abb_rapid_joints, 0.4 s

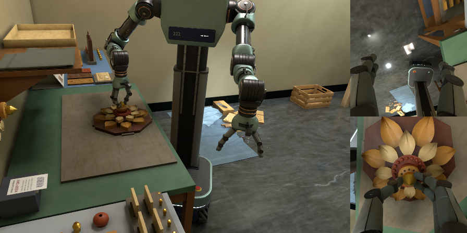R joints -27 40 133 35 -98 66, 276 -322 113, 0 -1 -100, 77 -63 1, 19, tips 0 -19 145, 12 18 147, -12 17 146. L joints 51 0 47 0 -98 90, 655 236 161, 0 0 -100, 0 -100 0, 126, tips 0 75 145, 12 -74 147, -12 -74 147. Torso joints 773. Base. Camera 1506 77 720, -88 -9 -47, -13 99 5
T_ROB_R: MoveAbsJ [-27.2,39.9,133.4,34.6,-98.0,65.6], vmax, fine, tool0;
T_ROB_R: g_MoveTo 19.4;
T_ROB_R: Set_thumb [0.0,-19.1,145.1];
T_ROB_R: Set_index [11.5,18.0,146.5];
T_ROB_R: Set_middle [-11.5,16.9,146.0];
T_ROB_L: MoveAbsJ [50.8,0.0,47.1,-0.1,-97.9,90.1], vmax, fine, tool0;
T_ROB_L: g_MoveTo 126.1;
T_ROB_L: Set_thumb [0.0,75.1,145.4];
T_ROB_L: Set_index [11.5,-74.1,146.5];
T_ROB_L: Set_middle [-11.5,-74.1,146.5];
Set_torso [772.5];
Set_base [0.0,0.0,0.0];

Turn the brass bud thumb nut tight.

T_ROB_R: MoveAbsJ [-26.9,39.2,133.4,34.2,-98.3,94.7], vmax, fine, tool0;
T_ROB_R: g_MoveTo 3.4;
T_ROB_R: Set_thumb [0.0,4.4,134.3];
T_ROB_R: Set_index [11.5,0.0,139.5];
T_ROB_R: Set_middle [-11.5,1.4,139.9];
Set_base [0.1,0.0,0.0];
